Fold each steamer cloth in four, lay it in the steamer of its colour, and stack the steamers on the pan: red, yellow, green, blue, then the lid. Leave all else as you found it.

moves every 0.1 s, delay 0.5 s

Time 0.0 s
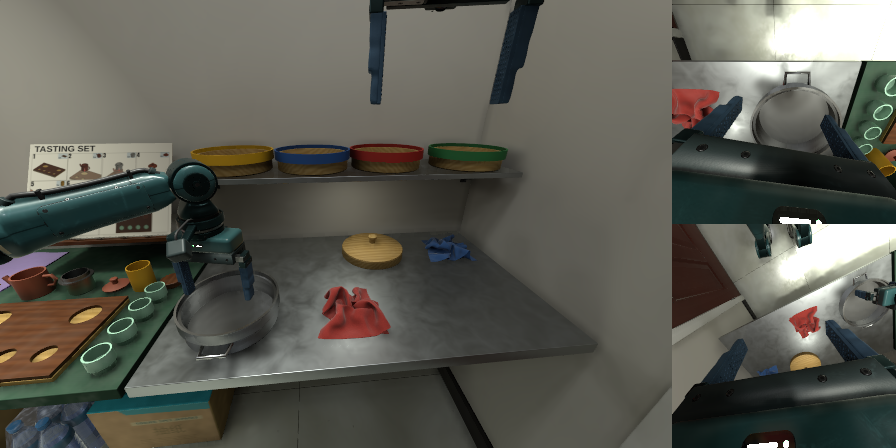C524 R525498319500600500401500513110e557479262 L445579343500600499401500513110e390534293 E507524

hold
E509501
E533503
E566506
E600508
E625510
E636511
E632511
E613510
E582507
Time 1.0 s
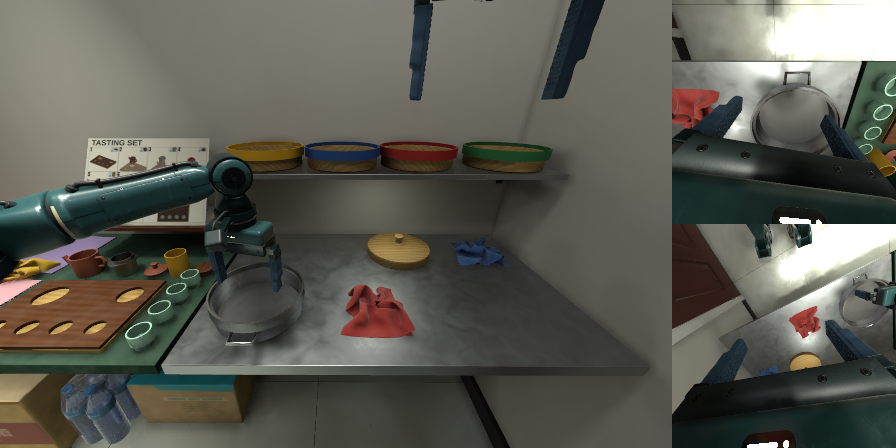C525 R539497314500600500404500528110e562479253 L463579350500600499404500528110e401534309 E516525

hold
hold
hold
hold
hold
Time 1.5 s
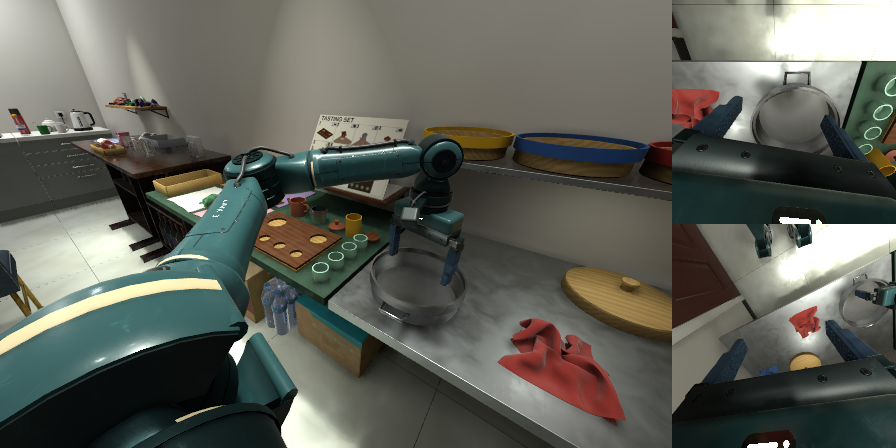C528 R585496273500600500441500581110e566477209 L547577347499600500441500581110e473533352 E554528

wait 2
R500499500 L500499500
R500495500e500495500 L500495500e500495500
R500488500e500488500 L500488500e500488500
R500482500e500481500 L500481500e500481500
R500477500e500480502 L500477500e500478500
R500473500e493477506 L500474500e501477500
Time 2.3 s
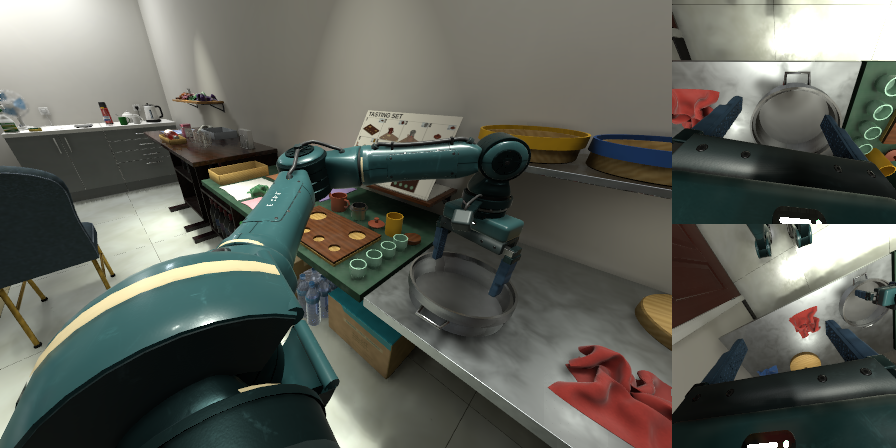C529 R589496263500600500451500587110e563477202 L560577341499600500450500587110e487532355 E560529

R500474500e491476506 L500474500e501477500
R499476500e495477502 L500476500e500478500
R500478500e500478500 L500478500e500478500
R501479500e502478499 L500479500e500478500
R500479500e502478499 L500479500e500478500
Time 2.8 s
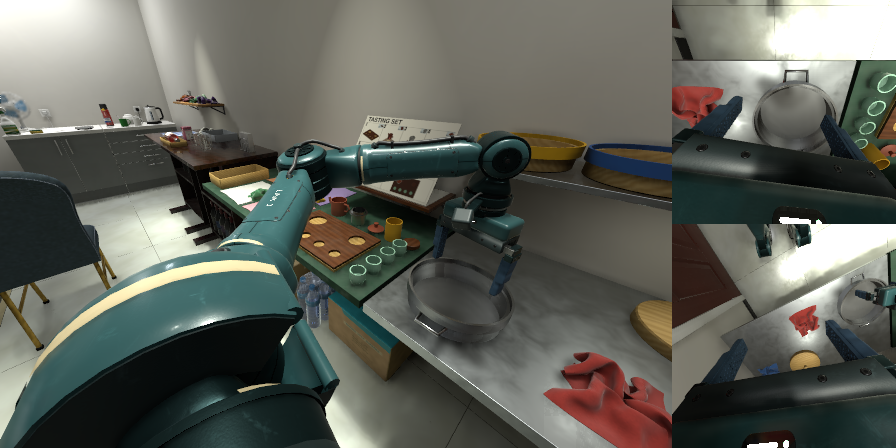C529 R589496263500600500451500587110e563476203 L560576341499600500450500587110e487531355 E560529

R499479500e501478499 L500479500e500478500
R500477500e497478501 L500478500e500478500
R501478500e500478500 L500478500e500478500
R500479500e502479498 L500479500e500478500
R500479500e501479499 L500479500e500478500
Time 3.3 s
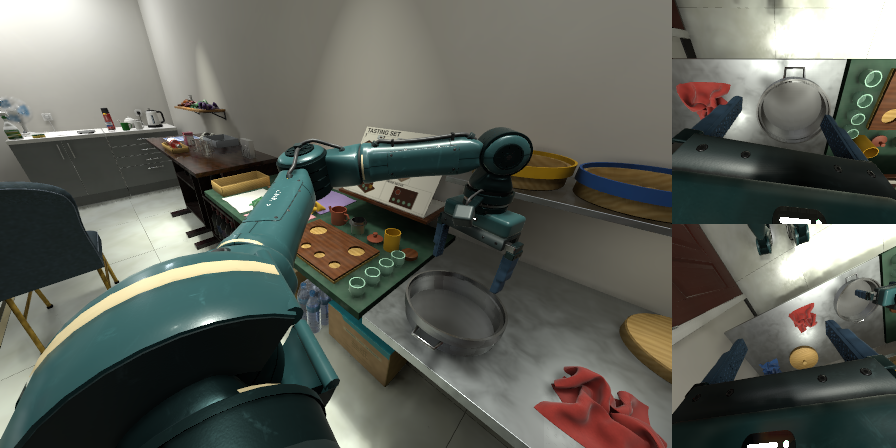C529 R590494263500600500451500587110e561476204 L560575341499600500450500587110e487531354 E560529

R500479500e501479499 L500479500e500479500
R500480500e506480497 L500480500e500479500
R500485500e507479493 L500484500e499480500
R501491500e503485495 L500491500e499487500
hold
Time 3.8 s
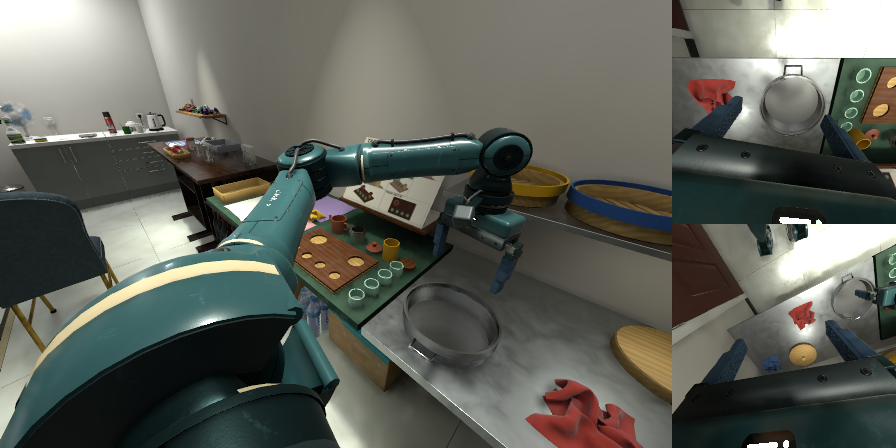C529 R590494263500600500451500587110e562476204 L560575341499600500450500587110e487531354 E560529

hold
hold
hold
hold
B502499502
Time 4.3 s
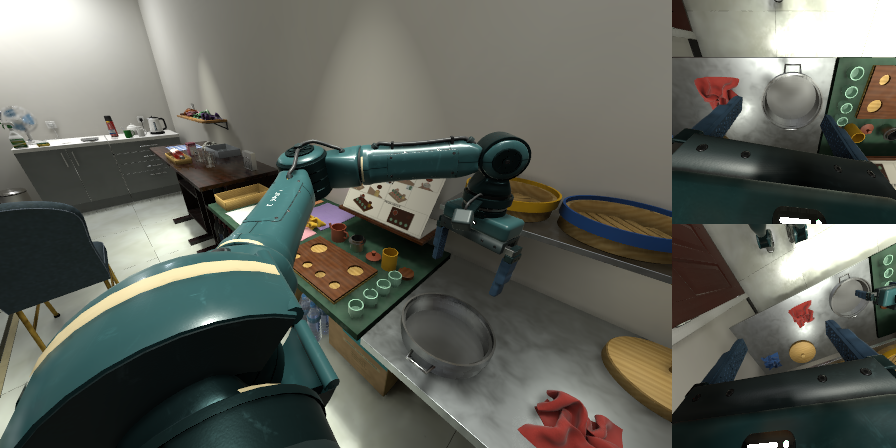C529 R589496263500600500451500587110e563477202 L560577341499600500450500587110e487532355 E560529

B511496507
B524491515
B538487523
B549483529
B557481534
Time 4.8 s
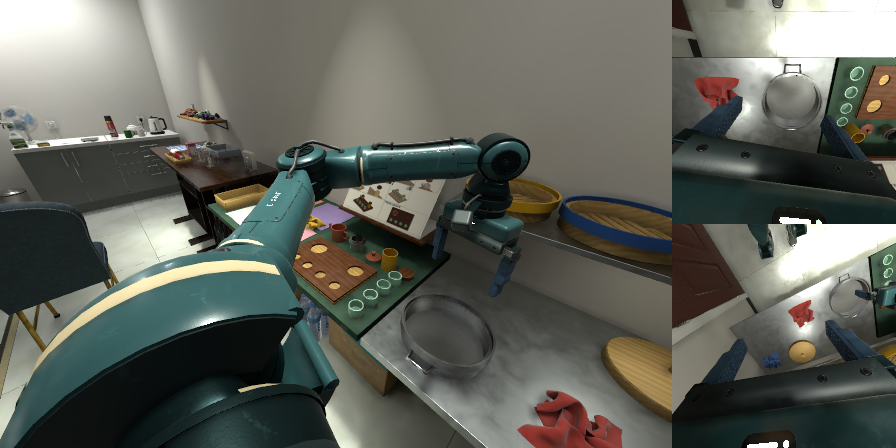C529 R590496263500600500451500587110e563477202 L560577341499600500450500587110e487532355 E560529

B559480537
B559480537
B557480536
B551483531
B541486526
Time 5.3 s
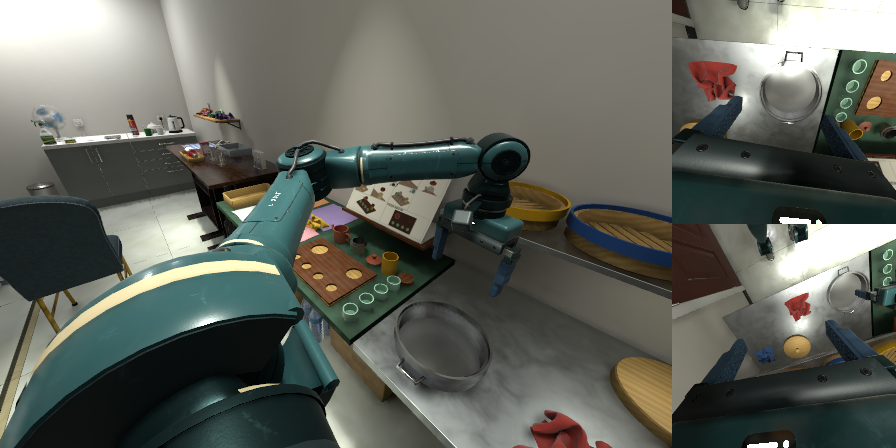C529 R590496263500600500451500587110e560477201 L560577341500600500450500587110e486532354 E560529

B528490518
B514495509
hold
R497499499
hold
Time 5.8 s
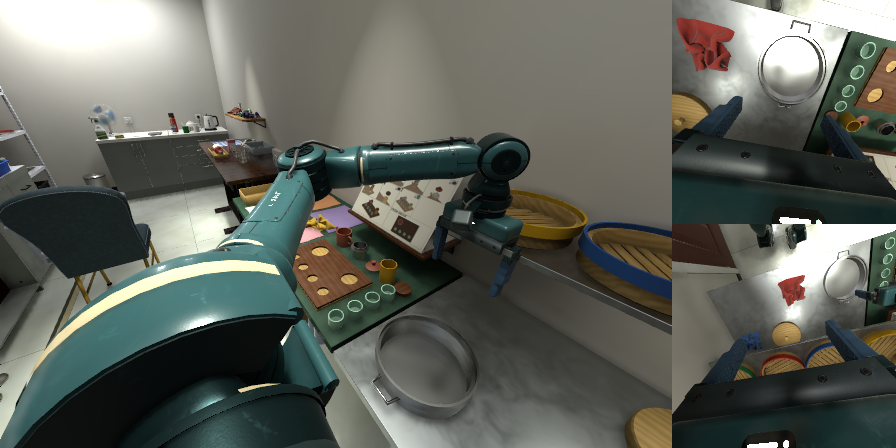C529 R590496263500600500451500587110e563477202 L560577341499600500450500587110e486532355 E560529

hold
hold
hold
hold
E497501
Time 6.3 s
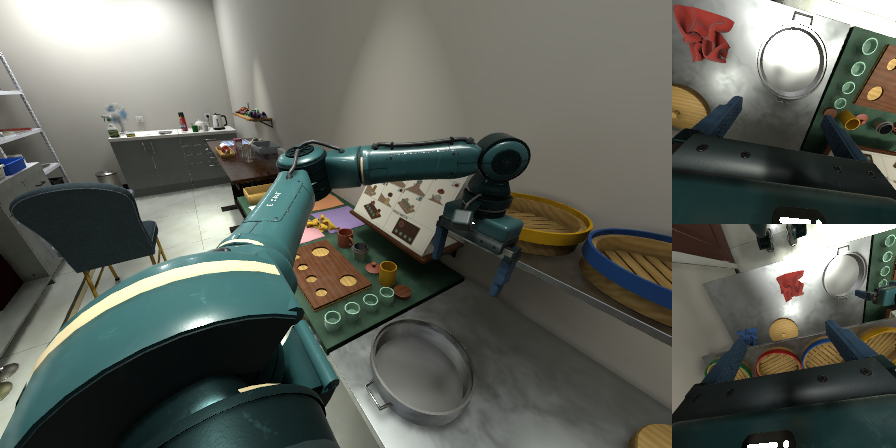C529 R589496263500600500451500587110e564477202 L560577341499600500450500587110e487532355 E560529

E481506
E453514
E418524
E386532
E364538
E355541
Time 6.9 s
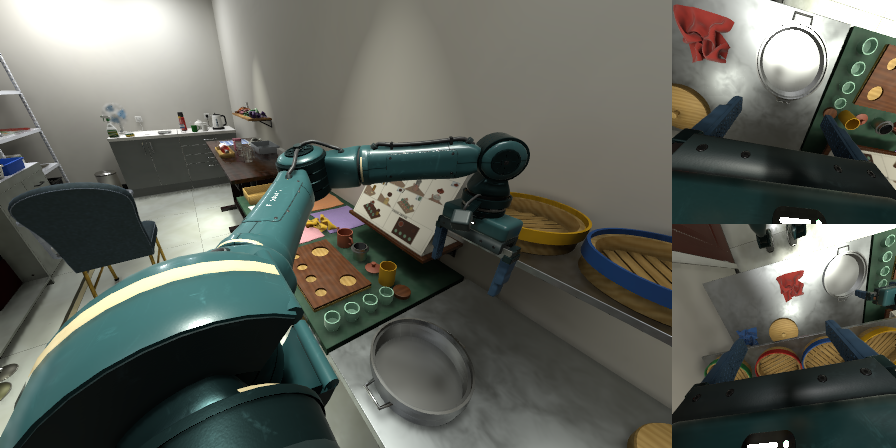C529 R589496263500600500450500587110e563477203 L559577341499600500450500587110e486532355 E560529

E360540
E379535
E408526
E445516
hold
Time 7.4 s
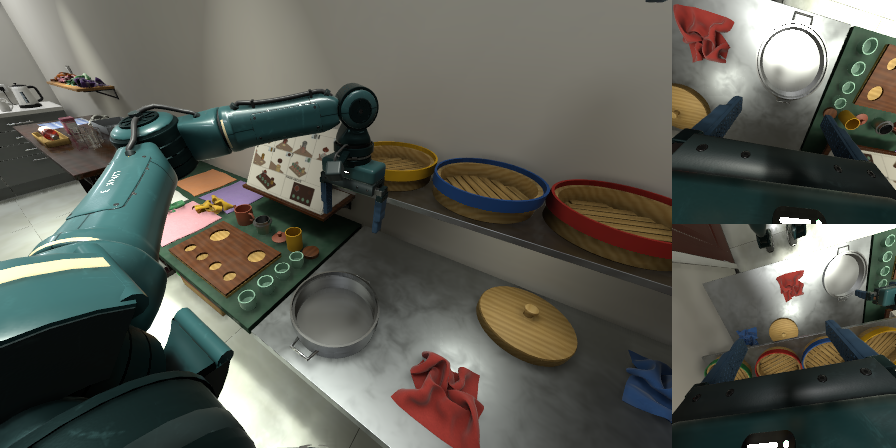C537 R561493302500600500415500553110e567474236 L497574357499600500415500552110e427529334 E532537

hold
hold
hold
hold
hold
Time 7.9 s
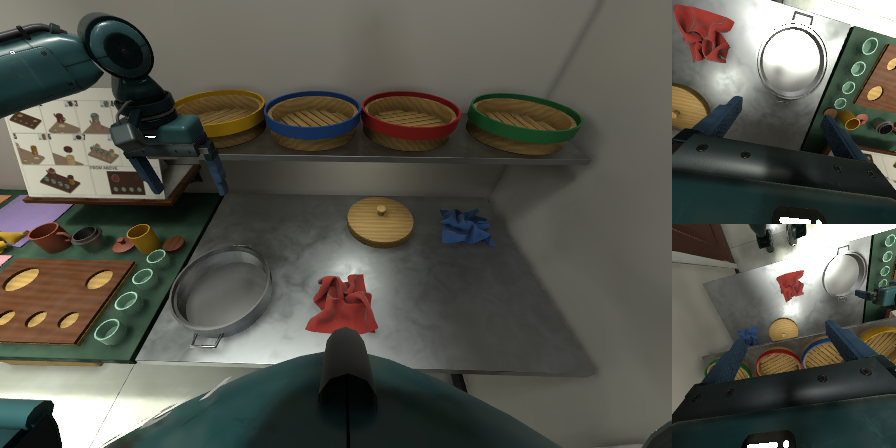C546 R515489324500600500400500502110e553470271 L432571339500600499400500502110e383526283 E501545

L504503498500503500500
L508506497500507500492
L513511495500512500500
L516514493500515500491
L518516491500517500500
L519517491500517500495
L519518492500517500500
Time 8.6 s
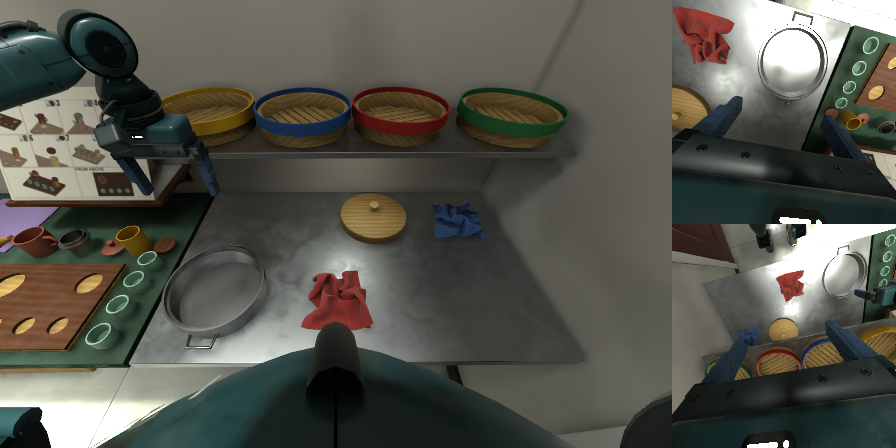C546 R513489325500600500400500500110e552470272 L431571337500600499400500503110e382526281 E500546

L518520492500517500495
L518521491500516499500
L518521491500516499495
L518521491500516500500
L519522491500517500495e508506509
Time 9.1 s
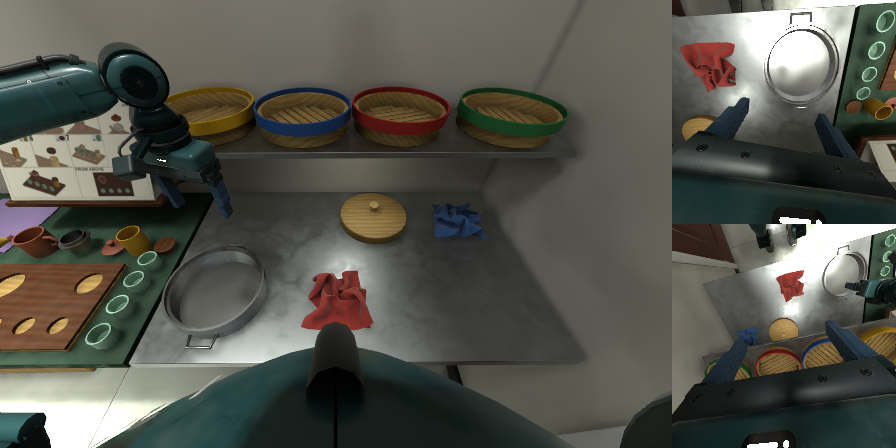C546 R513489325500600500400500500110e552470272 L440579333499600499405500530093e384528284 E500546

L519524491500517500500e508506509
L519524491501516500495e507507508
L519525491501516500500e510509510
L519525491500517500494
L518525491500517500500
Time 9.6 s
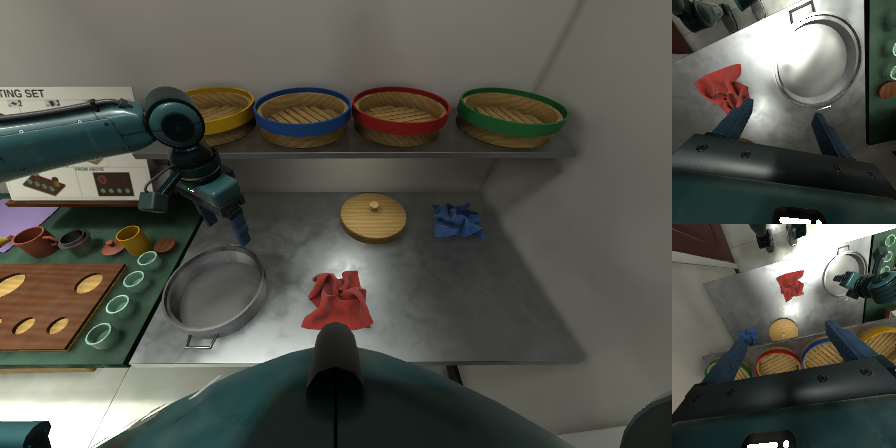C546 R513489325500600500400500500110e552470272 L449590329500600500418500557079e386533287 E500546

L518526490500516499494
L519527490500516500500
L519529490500516500494
L519530490500517500500
L519532489500517500494
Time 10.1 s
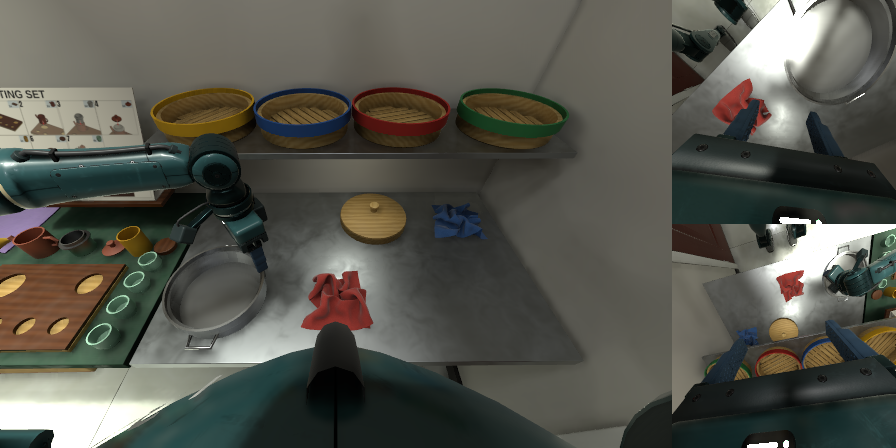C546 R513490325500600500400500500110e553470272 L459603324500600500439500579067e391537292 E500546

L519533489500517500500e518516510
L519535490500516499494e520515510
L519536490500516499500
L519535489500516500500
L516529491501513500500
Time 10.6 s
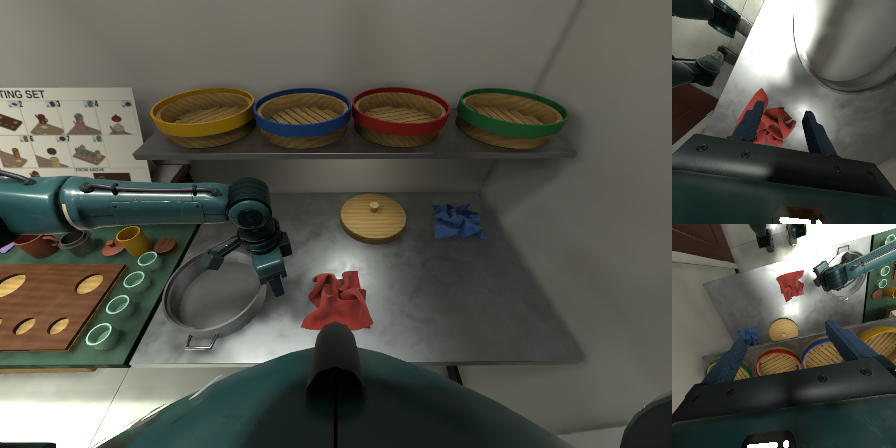C546 R513490325500600500400500500110e553470272 L469618319500600500465500594050e398545297 E500546

L511521494501509500500
L506511496500505500500
L501503499500502500497
L500500500
hold
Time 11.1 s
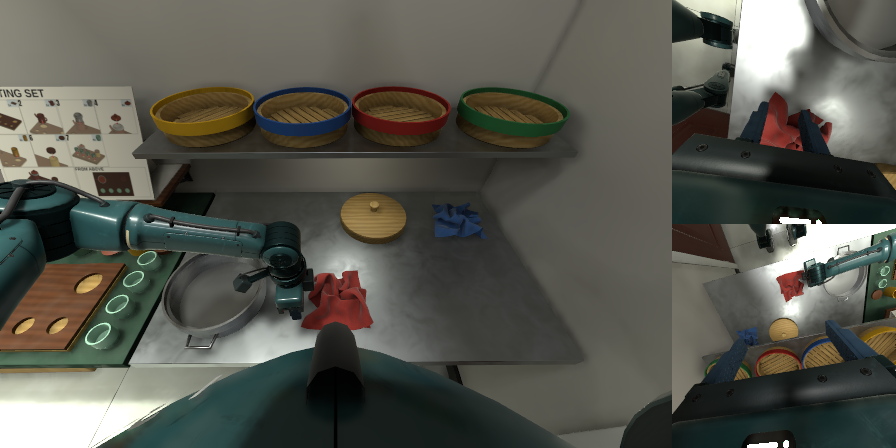C546 R513489325500600500400500500110e552470272 L479636313500600499494501600043e408553302 E500546

hold
hold
L500501500
L501503500
L502505501
L503505501
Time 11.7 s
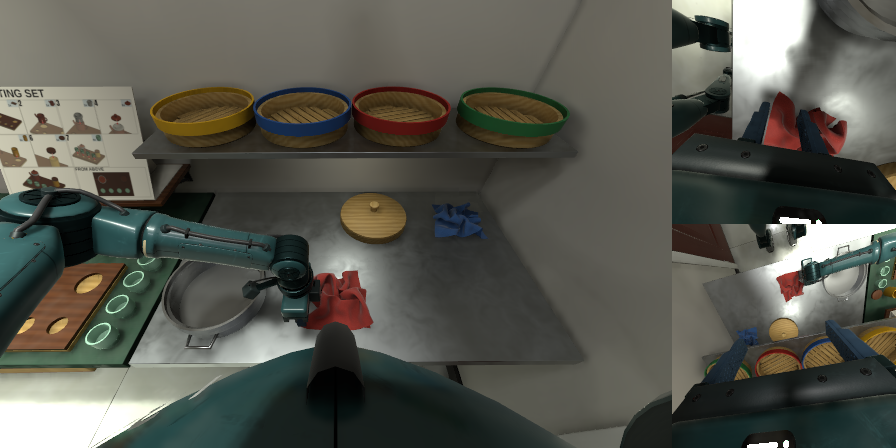C546 R513489325500600500400500500110e552470272 L481640312500600500500500600040e412557303 E500546

L503505500
L503505500
L503506501500500500497
L503506501
L502505500
L502505500
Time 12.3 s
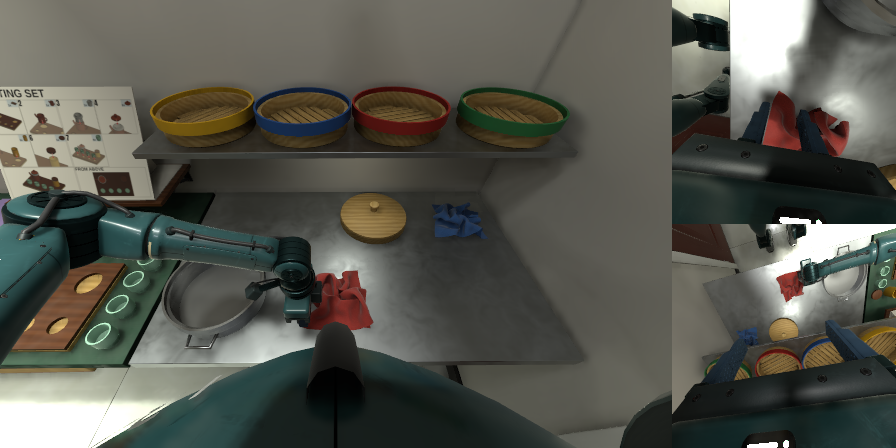C546 R513489325500600500400500500110e552470272 L482642312500600500500500600040e413558303 E500546

L502505501
L501506501
L500505500
L500505500
L501505500
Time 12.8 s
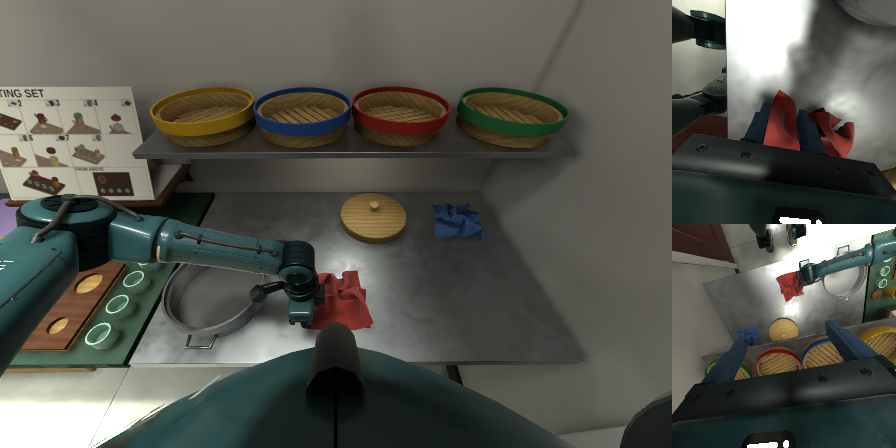C546 R513489325500600500400500500110e552470272 L483644312500600500500500600037e415559303 E500546

L501506500
L500506500
L500506500
L500505500
L500505500
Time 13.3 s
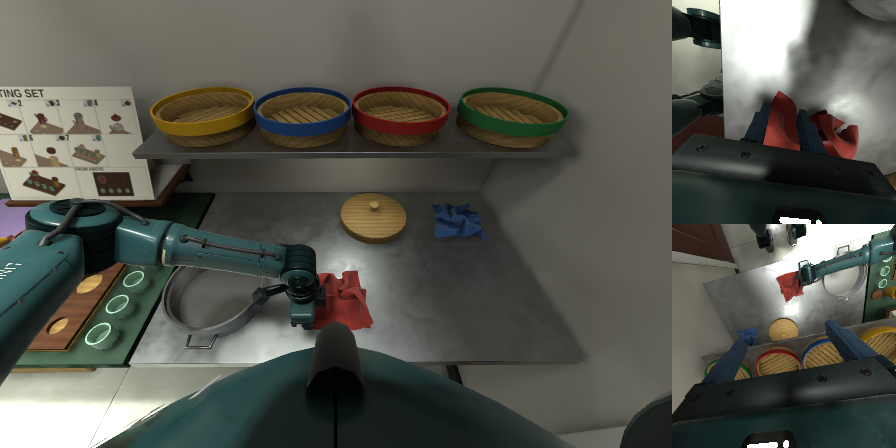C546 R513489325500600500400500500110e552470272 L483647313500600500500500600037e416561303 E500546

L500506500
L500506500
L500506500
L500506500
L500506500500500500497
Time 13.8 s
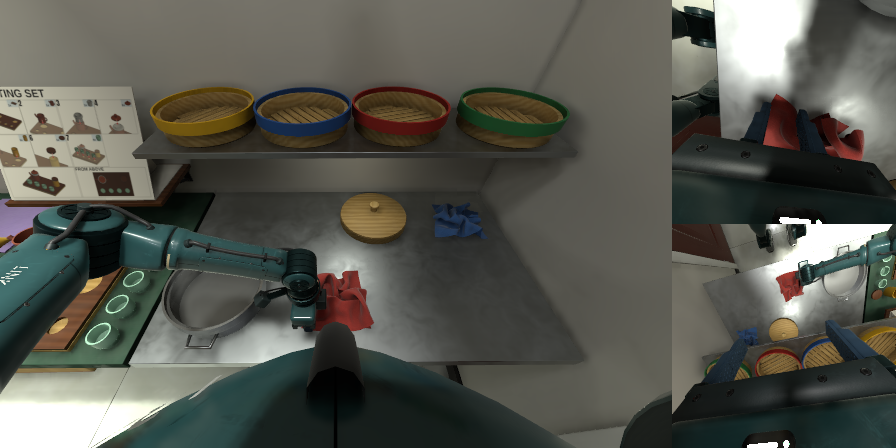C546 R513489325500600500400500500110e552470272 L484650313500600500500500600037e416563303 E500546

L500500500
hold
hold
hold
L499500499
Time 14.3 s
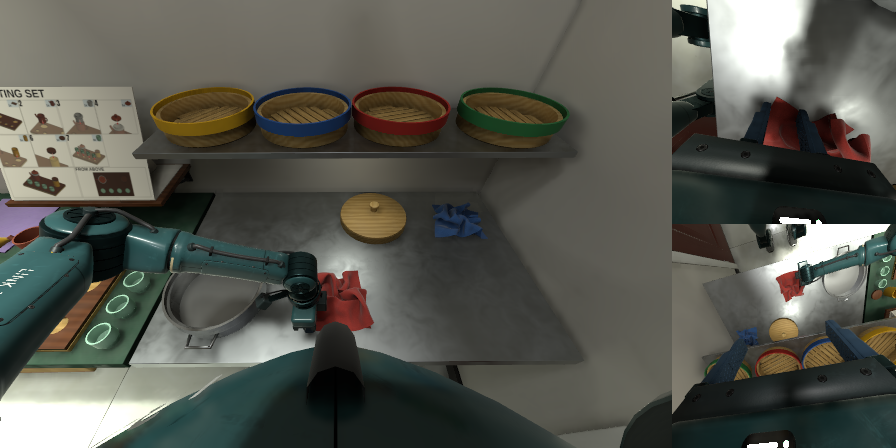C546 R513489325500600500400500500110e552470272 L484652313500600500500500600037e417564303 E500546

hold
L499501499
L500502500
hold
L500503500
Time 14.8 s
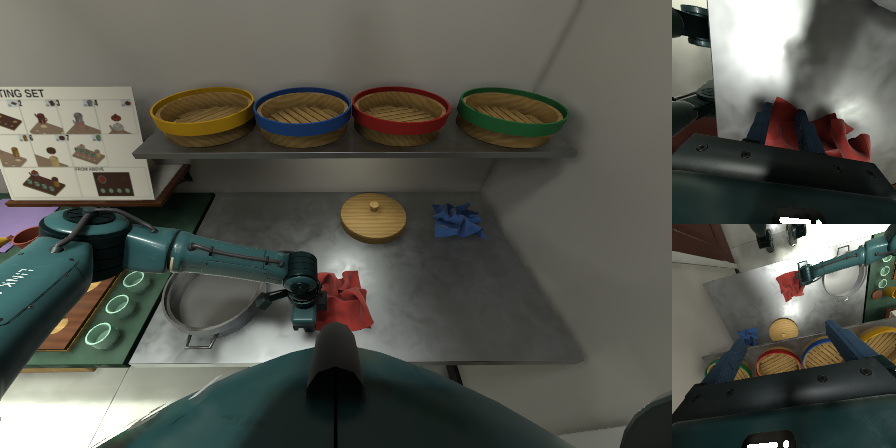C546 R513489325500600500400500500110e552470272 L484652313500600500500500600034e417564303 E500546

L500503500500500500493
hold
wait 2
L499502499499500500495
hold
hold
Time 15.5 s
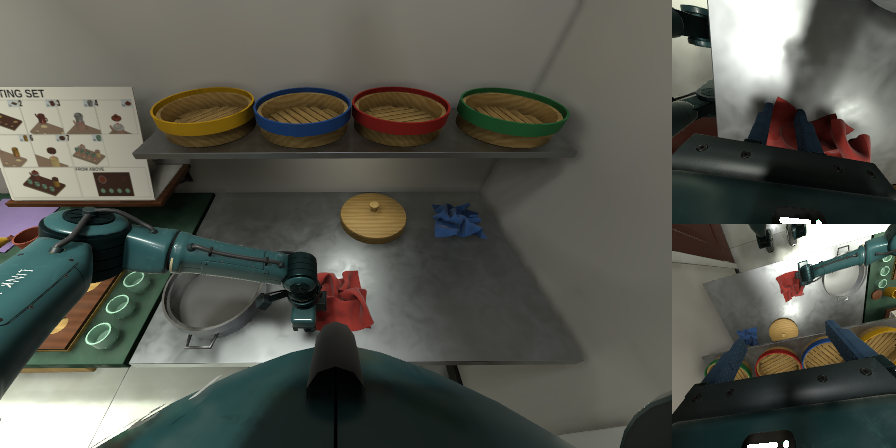C546 R513489325500600500400500500110e552470272 L484652313500600500500500600027e417564303 E500546

L500503500
L500503500500500500494
hold
hold
hold
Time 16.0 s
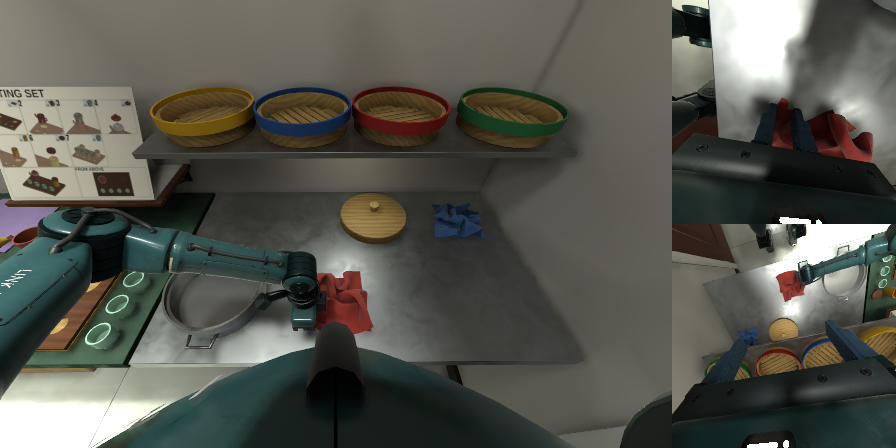C546 R513489325500600500400500500110e552470272 L484652312500600500500500600022e417564303 E500546

L499503500500500500494
hold
hold
hold
L500502499500500500496
hold
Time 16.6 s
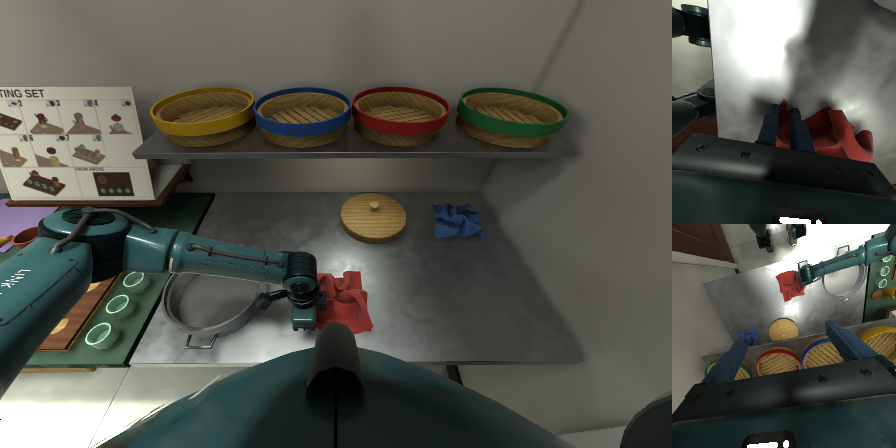C546 R513489325500600500400500500110e552470272 L484652313500600500500500600016e417564303 E500546

L500503500500500500505
hold
L499503500499500500495
hold
hold
